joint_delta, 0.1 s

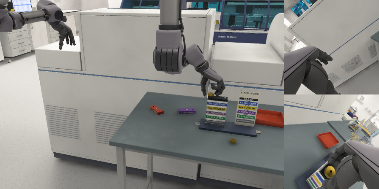R joints -9 1 88 -36 -69 81, 371 -373 177, 1 1 -100, 34 -94 -1, 42, tips 14 18 125, 23 75 125, 5 75 125, -11 40 66, -27 37 59. L joints -21 44 126 25 -62 28, 397 395 359, 0 0 -100, -100 0 0, 96, tips 15 12 123, 26 -105 124, 5 -106 125, -16 -106 122, -40 -102 103. Torso joints 788. Base. Camera -784 -376 628, 89 26 -38, 28 -96 -1

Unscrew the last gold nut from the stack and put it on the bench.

R593481407487317739501t500500500i500500500m500500500r500500499l500500500 L501499500501499499500 B500500500
